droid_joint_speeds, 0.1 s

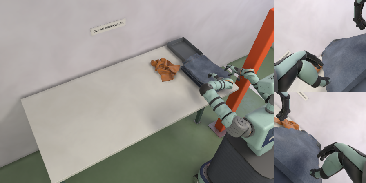R joints 33 33 -5 117 43 -85 52, 587 -240 136, 45 9 -89, 89 3 45, 36, tips 13 15 105, 18 63 106, 4 63 105. L joints 106 26 -96 95 57 -92 141, 587 -64 137, 45 -7 -89, -89 -3 -45, 34, tips 13 -16 105, 18 -63 105, 4 -63 105. Torso joints 212. Base. Camera -317 1187 1554, 57 -34 -75, -49 -87 3

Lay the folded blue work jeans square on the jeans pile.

[-0.57, -0.05, 0.02, 0.22, -0.75, 0.93, -0.25, 0.58, 0.000, 0.000, 0.000, 0.003, -0.010, 0.000, 0.000, -0.011, 0.000, -0.13, -0.25, -0.24, 0.12, -0.37, -0.58, 0.62, 0.57, 0.000, 0.000, 0.000, 0.000, 0.000, 0.000, 0.000, 0.000, 0.000, 0.004, 0.000, 0.000, 0.00]
